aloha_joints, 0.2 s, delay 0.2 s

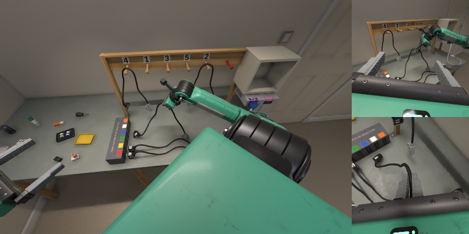R joints -4 53 3 126 -141 73 3, 534 -424 288, 65 0 -76, 31 -91 27, 8. L joints 15 18 -6 130 86 -69 139, 471 70 471, 24 -97 -7, -96 -23 -16, 110. Torso joints 774. Camera 107 -59 803, 45 -48 -75, -73 -68 0
[0.268, 0.317, -0.106, 2.277, 1.497, -1.211, 2.427, 1.00, -0.064, 0.917, 0.061, 2.191, -2.459, 1.276, 0.049, 0.07, 0.774]

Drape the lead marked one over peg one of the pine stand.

[0.267, 0.317, -0.105, 2.278, 1.499, -1.211, 2.427, 1.00, 0.319, 0.948, -0.121, 2.190, -2.419, 1.499, 0.025, 0.00, 0.774]
